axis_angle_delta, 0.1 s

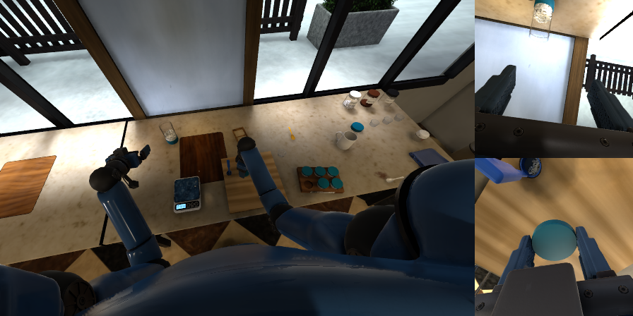R 521 -128 88, 0 0 -100, 81 -59 0, 56. L 576 330 312, 85 0 -53, 0 100 0, 94. Base. Head -10 57. Camera 100 -12 894, 53 -10 -84, -18 -98 0

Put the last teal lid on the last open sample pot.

right position: -4.6 -2.1 0.4; rotation: 0.00 0.00 -1.00 3.5; gripper: 4.6
left position: -0.1 0.0 0.1
base: 0.0 0.0 0.0
head: 0.0 -0.1
